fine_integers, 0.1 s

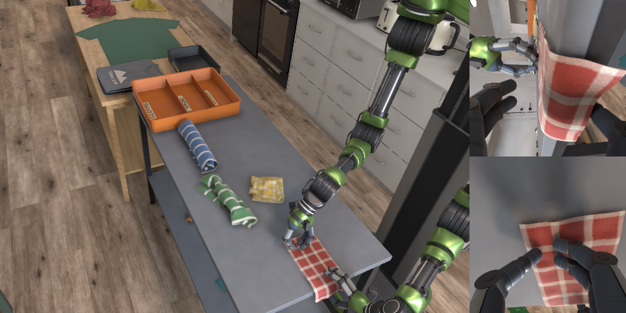R 588 37 21, 5 18 -98, -100 9 -4, 13, tips 0 -16 145, 12 14 147, -12 14 147. L 561 189 -1, 29 -95 -13, 0 14 -99, 77, tips 0 47 146, 12 -47 147, -12 -47 146. Base. Camera 1160 633 1083, -35 -67 -65, -91 42 5
58804,3738,2083,-20152,21923,1400,1304,0,-1569,14548,1151,1446,14671,-1151,1445,14699,56085,18876,-78,-2843,21961,-19083,7732,0,4711,14555,1152,-4741,14686,-1151,-4720,14644,0,0,0

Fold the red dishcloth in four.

58814,3741,2071,-20144,21916,1409,1309,0,-1552,14588,1151,1490,14690,-1152,1438,14704,56079,19847,526,-2837,21939,-19107,3735,0,2211,14155,1152,-2841,14486,-1151,-2820,14544,0,13,4
